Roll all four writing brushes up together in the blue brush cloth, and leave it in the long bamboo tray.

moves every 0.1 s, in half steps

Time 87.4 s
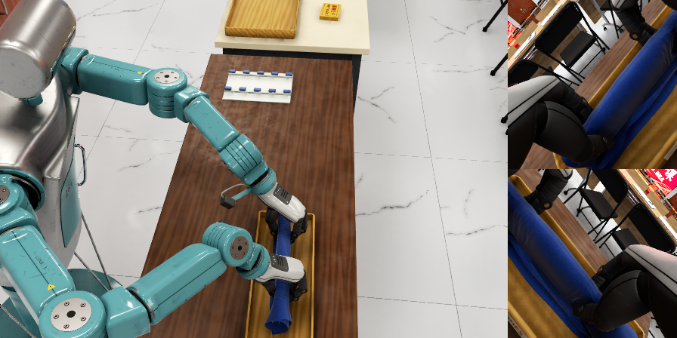C543 R512739411500600500599500514008t519534624i521557626m505555625e433685359 L515739449500600500405500530007t521469624i522444626m505449624e447690515

hold
Lm500510495
hold
R498500501t500530487i498478490m500490495 Lt499468487i497522490m501509496
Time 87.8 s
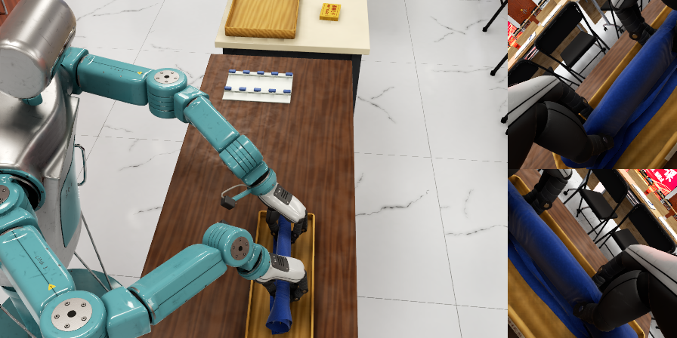C543 R512739411500600500599500515008t519534624i521557626m505555625e433685359 L515739449500600500405500530007t521469624i522444626m503449624e447690515

R498504501t498516494i499491496m499500498 L500502500t497482494i499509496m501498499
R498506500t497493500i500511500m499516500 L500506500t495504499i500488500m501484500
R500508500t496480501i499520500m499522500 L500508500t494517500i500481500m500472501
R500508500t497477501i499522500 L500508500t495521501i499477499m500475501
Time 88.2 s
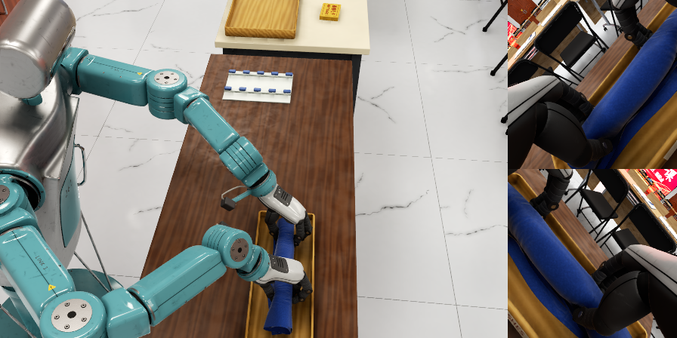C543 R512740411500600500599500515033t516523625i522571626m504571625e433686359 L515740449500600500405500530031t516477624i522431626m504430625e447691515

R500508500i499514499m500512500 L500508500t498516500
R500506500t500494499i499505499 L500508500t499506500i499493500m500495500
R500504500t500500499 Lt500500499
Rt500502500 Lt500499500i500501500
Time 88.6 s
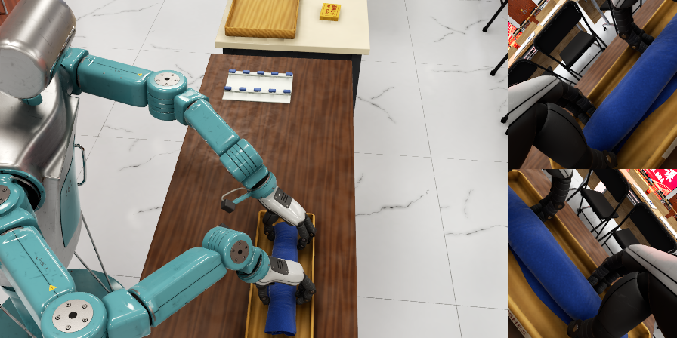C543 R512741411500600500599500515051t515514624i521580625m504579625e433686359 L515741449500600500405500530051t515486624i521420626m504420625e447691515

hold
hold
hold
hold
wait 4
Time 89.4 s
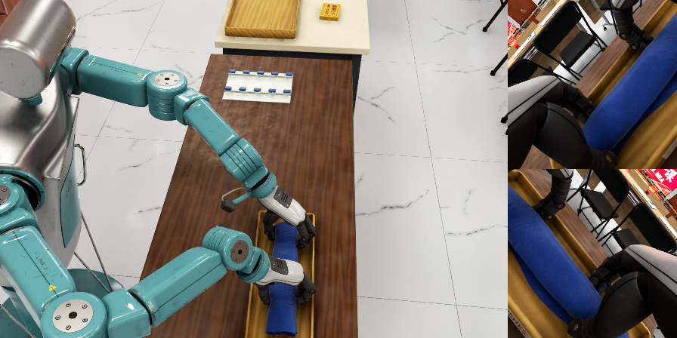C543 R512741411500600500599500515050t515515625i521580625m504579625e433686359 L515741449500600500405500530051t515486624i521421625m504420625e447691515

hold
R500494500 L500494500
R500480500 L500478500
R500462500 L500462500
R498450500e498476500 L498450501
